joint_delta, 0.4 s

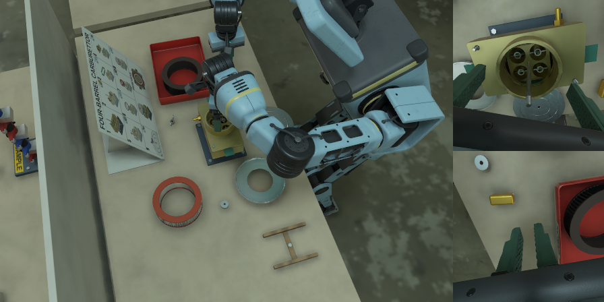R joints 132 56 -93 128 -80 91 -18, 401 -225 149, 0 1 -100, 100 0 0, 17. L joints 133 12 -93 90 103 -90 55, 489 -2 176, 1 1 -100, -38 -92 -1, 110. Torso joints 371. Base. Camera 664 686 1236, -13 -46 -88, -96 28 -1

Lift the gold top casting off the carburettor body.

R501500500500500500500500 L483502494503487515500500 B500500500
